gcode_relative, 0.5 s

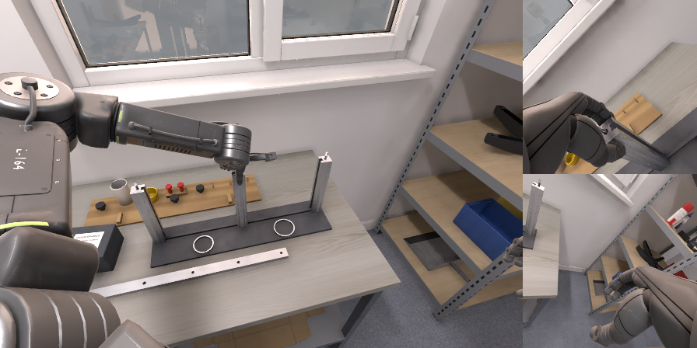R 489 -187 300, 1 2 -100, 100 9 1, 46, tips 12 10 105, 20 69 106, 5 69 106, -8 34 56, -18 33 50. L 518 365 213, 4 1 -100, -71 -70 -4, 23, tips 13 -20 104, 20 -56 106, 5 -56 105, -9 -36 47, -18 -35 43. Base. Head 32 41. Camera 125 46 668, 63 40 -66, 53 -85 0

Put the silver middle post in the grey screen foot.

T1 G91 G1 X0.0 Y0.0 Z0.0 A0.0 B0.0 C0.0 S46.6
T2 G91 G1 X0.6 Y0.5 Z-2.5 A0.0 B0.0 C0.0 S9.0
T2 M100 (thumb) -2.0 21.1 6.8
T2 M100 (index) 1.8 -12.0 4.9
T2 M100 (middle) 0.1 -9.0 3.9
